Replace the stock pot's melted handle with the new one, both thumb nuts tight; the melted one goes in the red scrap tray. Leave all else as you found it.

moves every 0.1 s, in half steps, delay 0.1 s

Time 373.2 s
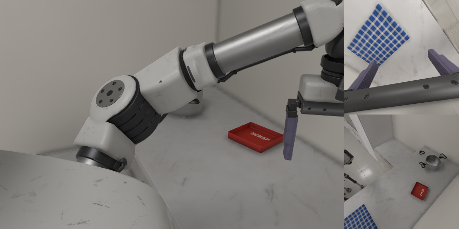C523 R560569364500600501401500517110e480552375

hold
R500494500
R500480500e500482500
R500464500e500464500
R500452500e500452500
R500456500e500454500
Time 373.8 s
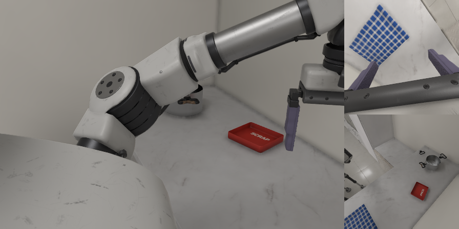C523 R560564364500600501401500517110e480549375

R500464500e499460502
R500480500e498476503
hold
hold
R500500500
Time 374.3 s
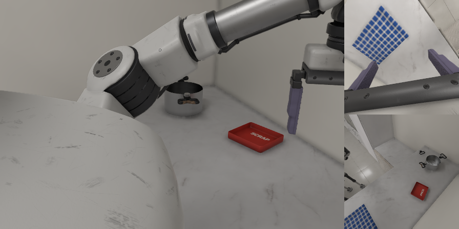C523 R560558364500600501401500517110e480541375

hold
hold
B505503498
B515509495
B528516491
B540523487
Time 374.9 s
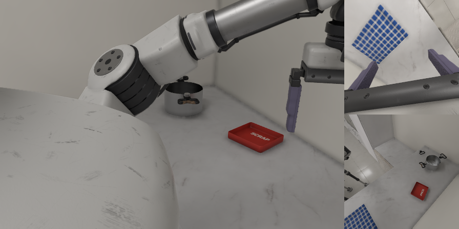C523 R559558366500600501402500518110e480541377

B549528484
B554532482
B556533482
B554531483
B549528484
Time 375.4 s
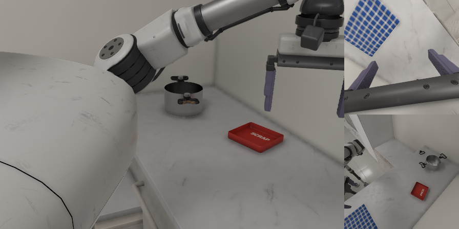C523 R556558388500600501403500523110e477541401

B541523486
B530517490
B517510495
hold
hold
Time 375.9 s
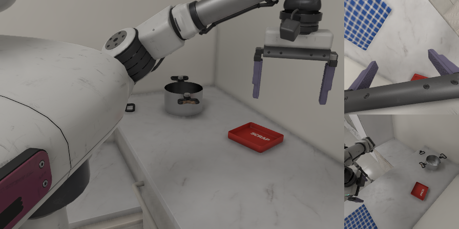C523 R554558401500600500404500527110e476541420

B500500499
B502502499
B504503499
B505503499
B506503498
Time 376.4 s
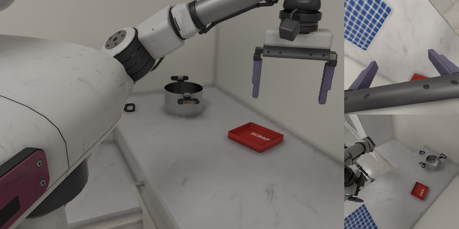C523 R554558401500600501404500527110e476541421

B507504497
B507504497
B508505498
B508505498
B509505497
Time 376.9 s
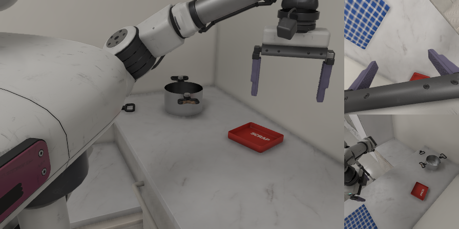C523 R554558404500600501404500528110e476541424

B509505497
B509505497
B509506497
B510506497
B510506497
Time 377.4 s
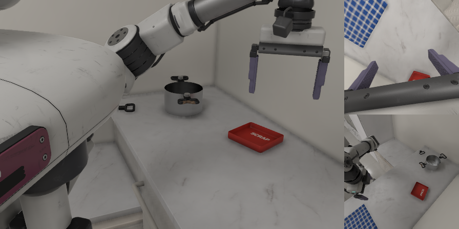C523 R554558408500600501404500529110e476541429

B510506497
B509506496
B509505496
B509505497
B509505498
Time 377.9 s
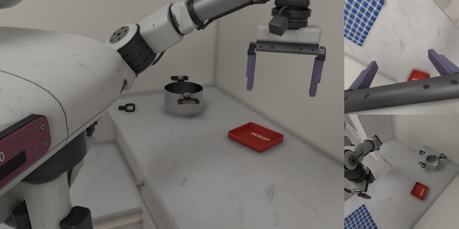C523 R554558412500600501405500530110e476541434

B508505498
B508505497
B507504497
B507504498
B505503499
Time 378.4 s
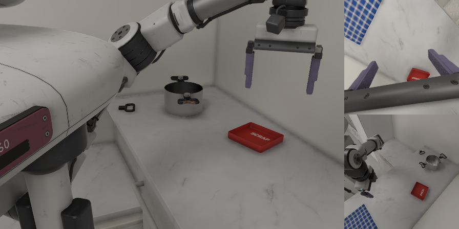C523 R553558415500600500405500531110e476541438

B505503498
B504502498
B503502499
hold
hold
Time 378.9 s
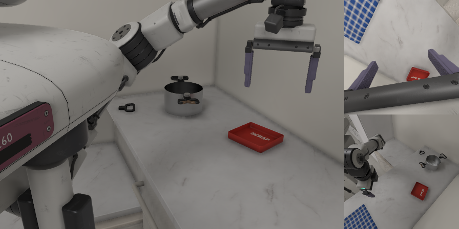C523 R553558417500600501405500531110e476541440

B501500500
hold
B501501499
B501501499
B502501499
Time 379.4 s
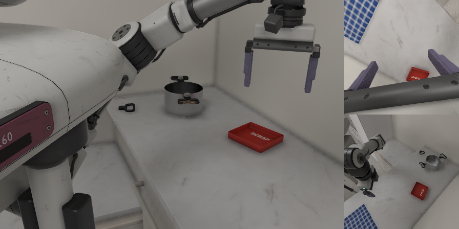C523 R553558417500600501405500531110e476541441

B503501500
B503502499
B503502499
B503502499
B503502499
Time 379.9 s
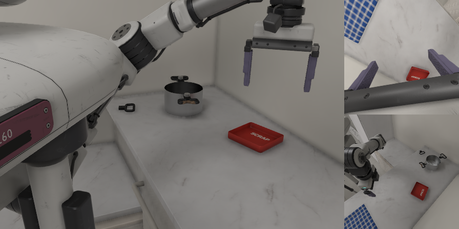C523 R553558418500600501405500532110e476541442

B504502499
B504503498
B505503498
B505503498
B505503499
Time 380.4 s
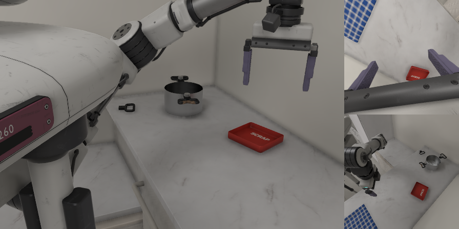C523 R553558420500600501405500532110e476541444

B505503499
B505503498
B505503498
B504503498
B504502499
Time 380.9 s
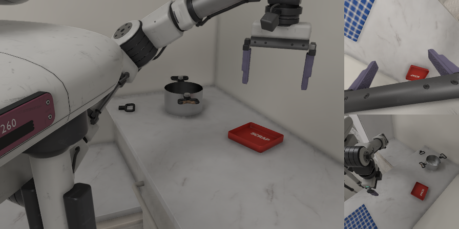C523 R553558422500600501406500533110e476541446

B505502499
B505503499
B504503498
B504503498
B504502499
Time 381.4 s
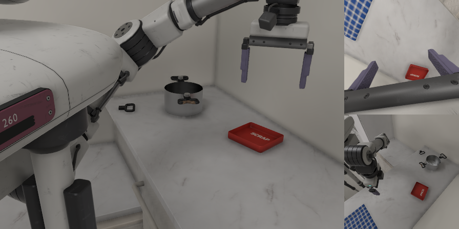C523 R553558424500600501406500533110e476541449

B504502499
B503501499
B502501499
B502501499
B502502500
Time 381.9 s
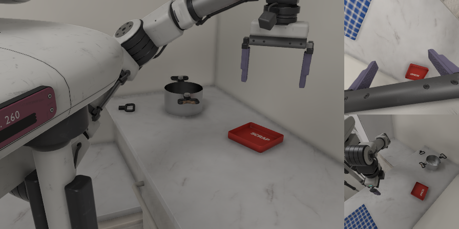C523 R553558425500600501406500534110e477541450

hold
hold
B501500499
hold
hold
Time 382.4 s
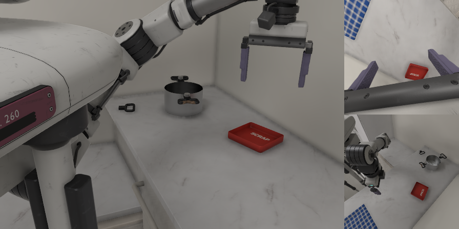C523 R553558426500600501406500534110e477541451

hold
R499500502500500500470
R494504515500496500500
R488506533500492500500
R480510555500488500500
R473514574500486500500
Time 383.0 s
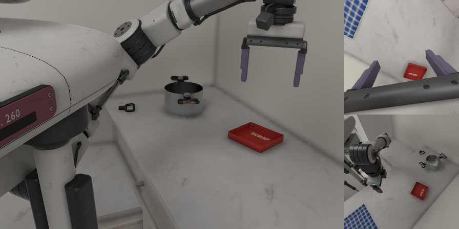C523 R552559429500600501405500531093e475541453

R465518591500484500500
R462520599500480500500
R460520602500480500500
R460520602500480500500
R461520603500480500500
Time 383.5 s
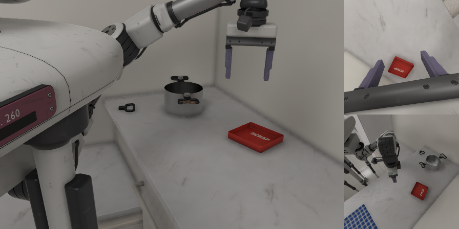C523 R543563451500600500401500517080e463545461

R461520603500478500500
R461522603500478500500
R460522602500480500500
R460520602500480500500
R460520602500480500500
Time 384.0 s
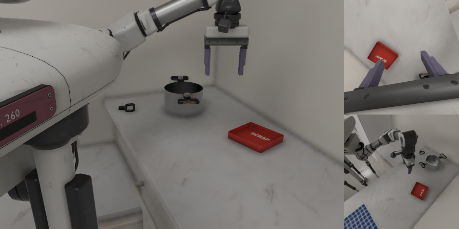C523 R534568478500600500400500498080e453549467

R461520603502480501500
R461522603502480501500
R461520603500480500500
R460522602500478500500
R461524600502478501500
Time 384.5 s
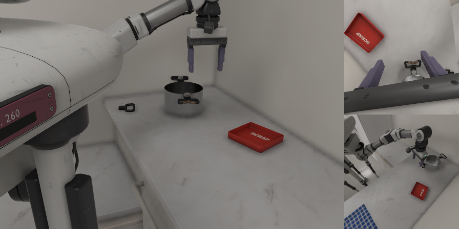C523 R524573504500600499402500481080e449553470

R463526597503480500500
R468526588503482500500
R470524575500484500500
R482524549500486500500
R493522527502490501500
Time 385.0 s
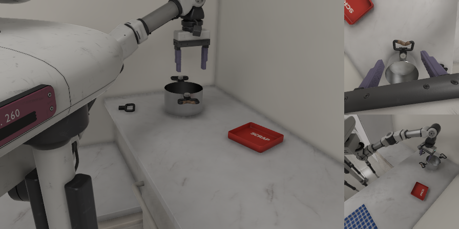C523 R514580528500600499407500464080e454557471

R497514510
hold
R500500500
hold
R502502501500502500460
R499512504500508500460
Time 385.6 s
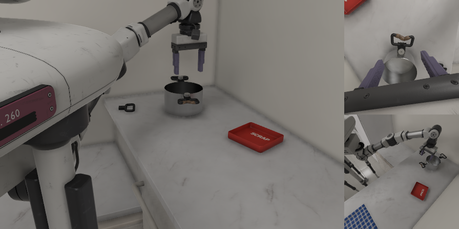C523 R513583531500600500408500460080e455558471

R500524507500520500460
R498540513500538500500
R497550518500552500464
R498554516500558500500
R499550512500556500500
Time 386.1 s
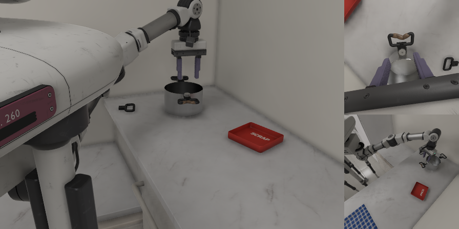C523 R513590534500600500401500483043e453562473

R500540507501544498500
R499528502501530498500
R500514500500516500500
hold
hold
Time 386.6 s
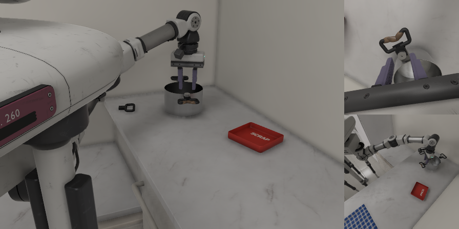C523 R513599535500600500402500517035e450566475

hold
R499510502
R499520502
R499526502
R499524502
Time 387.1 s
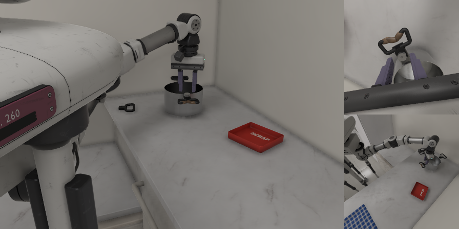C523 R513602536500600500402500518035e450567476

R499518502
R499512502500500500477
R500506500
R500504500
hold
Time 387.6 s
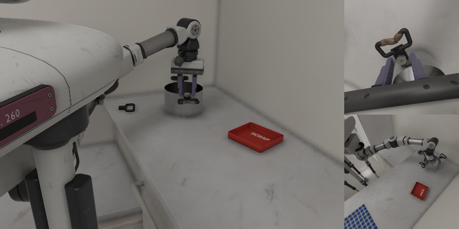C523 R513605536500600500402500518035e448570477

hold
hold
hold
hold
R500500500500452500490
R500500500500414500500
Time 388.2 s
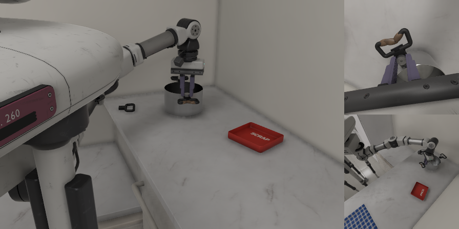C523 R513606536500600500401500516019e448570477

R500500500500430500500
R500500500500472500500
R500500500500494500500
hold
hold
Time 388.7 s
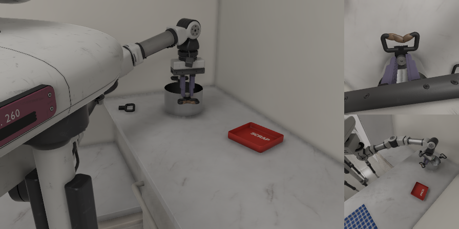C523 R513606536500600500403500476019e448569477

hold
R500500500500460500500
R500500500500418500500
R500500500500392500500
R500500500500386500500
R500500500500382500500
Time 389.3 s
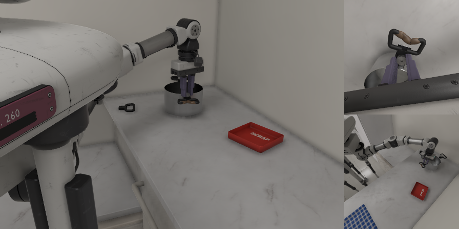C523 R513606536500600500424500435019e448569476

R500500500498382499500
R500500500498382499500
R500500500497382500500
R500500500497382500500
R500500500498382499500
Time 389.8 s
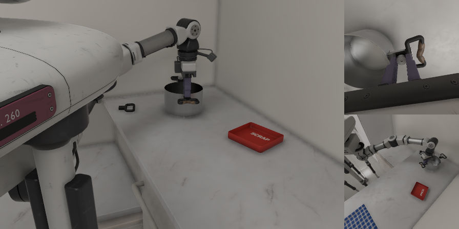C523 R513605536500600500517500402019e447568476

R500500500498380499500
R500500500497380500500
R500500500498382499500
R500500500498382499500
R500500500498382499500
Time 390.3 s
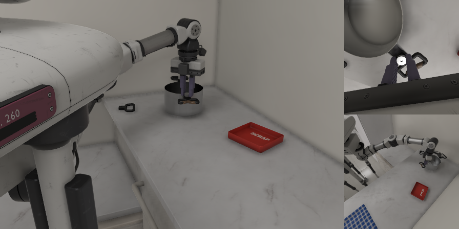C523 R513606536500600500594500465019e447566476

R500500500498382499500
R500500500498382499500
R500500500498380499500
R500500500498380499500
R500500500500382500500
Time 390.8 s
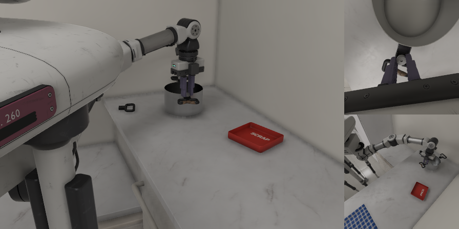C523 R513606536500600500577500564019e447565475

R500500500500382500500
R500500500498382499500
R500498500498386499500
R500498500498400499511
R500498500498436499500
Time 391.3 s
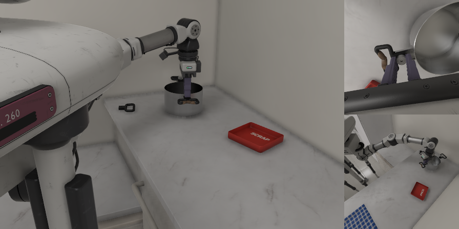C523 R513606536500600500485500599019e447563475

R500500500500472500500
hold
hold
hold
hold
hold
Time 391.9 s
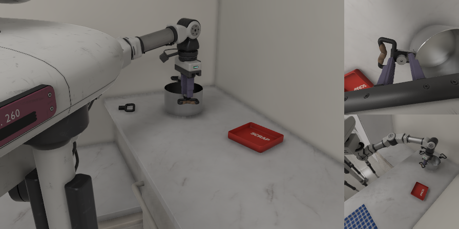C523 R513605536500600501457500590030e447563474

R500500500500540500500
R500500500500584500500
R500500500500610500500
R500500500500614500500
R500500500500618500500
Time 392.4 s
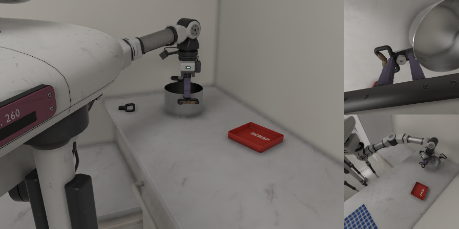C523 R513605536500600500513500599030e447564475

R500500500500618500500
R500500500500618500500
R500500500501618498500
R500500500501618498500
R500500500501618498500
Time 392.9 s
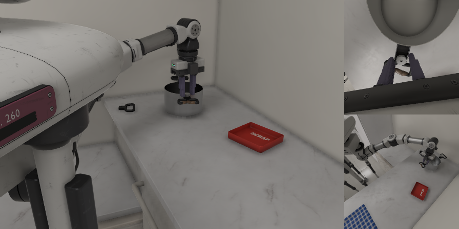C523 R513605536500600500592500539030e448565475

R500500500500620500500
R500502500502620501500
R500500500501618498500
R500500500501618498500
R499500502500618500500
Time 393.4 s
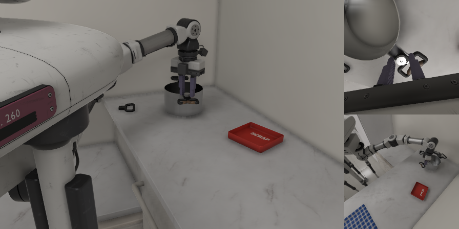C523 R513605536501600500580500440030e447567476

R500500500500618500500
R500500500500618500500
R500500500501618498500
R500500500501618498500
R500500500500618500500
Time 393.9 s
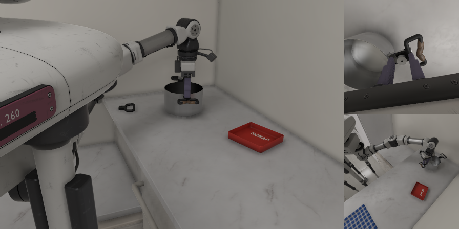C523 R513605536500600500489500401030e448568476

R500500500500620500500
R501500498500620500500
R500500500501618498500
R500500500501618498500
R500500500500618500500
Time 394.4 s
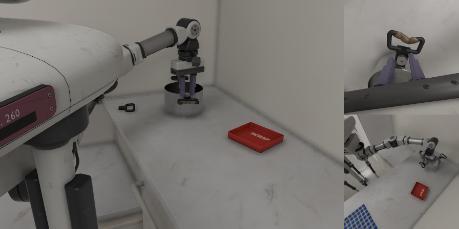C523 R513605536500600500409500459030e448569476

R500500500502618501500
R500500500501614498500
R500500500501602498482
R500500500500566500500
R500500500500528500500
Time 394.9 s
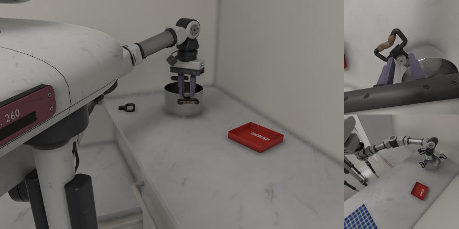C523 R513605536501600500414501552030e447570477

R500502500500506500500
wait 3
R500502500500500500490
hold
hold
R500502500500458500500
R500502500499416502500
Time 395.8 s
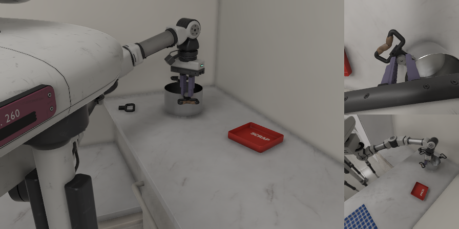C523 R513605536500600500417500555019e448570477

R500500500499390502500
R500500500499386502500
R500500500499382502500
R500500500499382502500
R500500500499382502500
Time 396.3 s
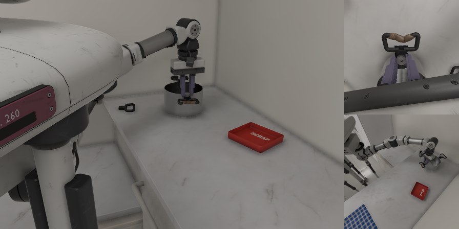C523 R513605536500600500407501462019e447569476

R500500500497382500500
R500500500497380500500
R500500500497380500500
R500502500497382500500
R498502499497382500500
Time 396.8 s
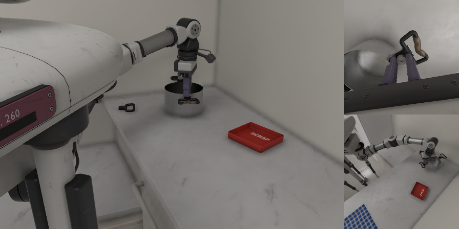C523 R513605536500600501486501401019e447568476

R497502500497382500500
R497500500497380500500
R499500502497380500500
R500500500498382499500
R500500500498382499500
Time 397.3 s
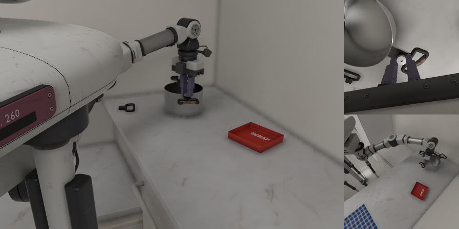C523 R513605536500600500579500438019e447566476

R499500502498382499500
R502500501498382499500
R502500501498380499500
R499500502500380500500
R499500502500382500500
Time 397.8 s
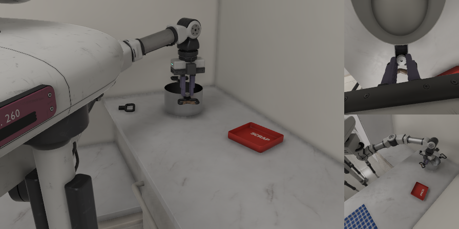C523 R513605535500600500593500537019e448565475

R499500502500382500500
R499500502500382500500
R499500502500382500500
R499500502498382499500
R499500502498386499500
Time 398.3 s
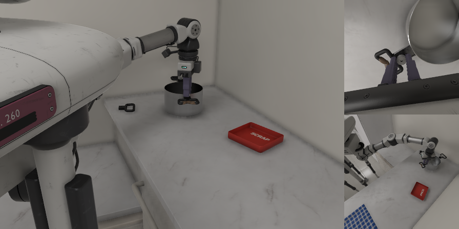C523 R513605536500600500516500599019e447563475

R499500502500396500511e502502501
R500500500500434500500
R500500500498472499500
hold
hold
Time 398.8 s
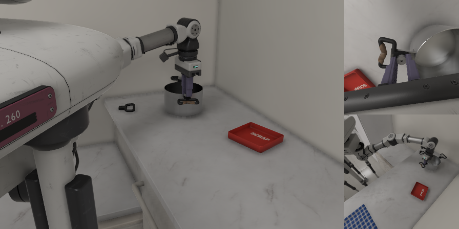C523 R512605536500600500456500590026e447563475

R500500500500500500500
hold
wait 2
R500500500500542500500
R500500500500584500500
R500500500500608500500
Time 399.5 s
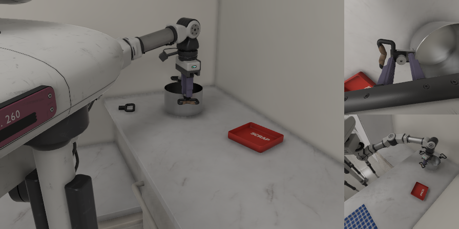C523 R512605536500600500474500596030e447563475

R500500500500614500500
R500500500500618500500
R500500500501620498500
R500500500501618498500
R500500500501618498500
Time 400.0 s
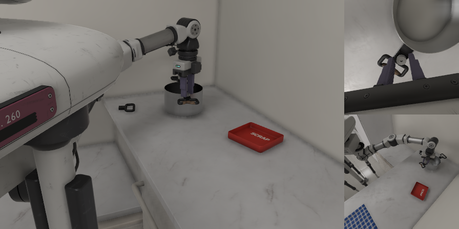C523 R512605536500600500568500573030e448565475

R503502500500618500500
R500502500502618501500
R500500500503618500500
R500498500501620498500
R500500500500620500500
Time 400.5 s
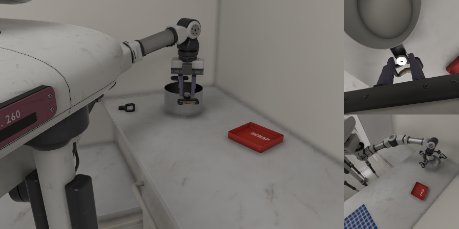C523 R513605536500600500598500479030e447566476

R500502500500618500500
R500500500500618500500
R500500500500618500500
R500500500500618500500
R500500500501618498500
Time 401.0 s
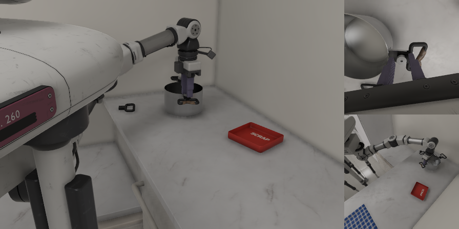C523 R513605536500600500531500405030e448568476

R500500500501618498500
R500500500500618500500
R500500500500620500500
R500500500500620500500
R499500502500618500500
